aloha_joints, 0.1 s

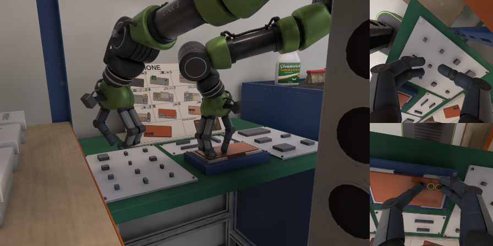R joints -61 5 71 -24 -107 -44, 272 52 44, -7 1 -100, -23 97 2, 35, tips 0 -26 145, 12 25 147, -12 27 147. L joints 16 -32 109 -14 -39 -158, 296 300 85, 0 0 -100, 87 49 0, 22, tips 0 20 130, 12 -19 131, -12 -19 131. Torso joints 824. Base. Camera -282 428 271, 87 -44 -23, -46 -89 -2
[0.279, -0.554, 1.900, -0.243, -0.676, -2.766, 0.18, 0.000, 0.020, 0.130, 0.012, -0.019, 0.131, -0.012, -0.019, 0.131, -1.059, 0.080, 1.243, -0.412, -1.866, -0.775, 0.28, 0.000, -0.026, 0.145, 0.012, 0.025, 0.147, -0.012, 0.027, 0.147, 0.824, 0.000, 0.000, 0.000]

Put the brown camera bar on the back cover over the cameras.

[0.279, -0.554, 1.901, -0.244, -0.677, -2.766, 0.18, 0.000, 0.021, 0.130, 0.012, -0.019, 0.131, -0.012, -0.019, 0.130, -1.059, 0.079, 1.245, -0.412, -1.867, -0.775, 0.32, 0.000, -0.030, 0.145, 0.012, 0.027, 0.147, -0.012, 0.028, 0.147, 0.824, 0.000, 0.000, 0.000]
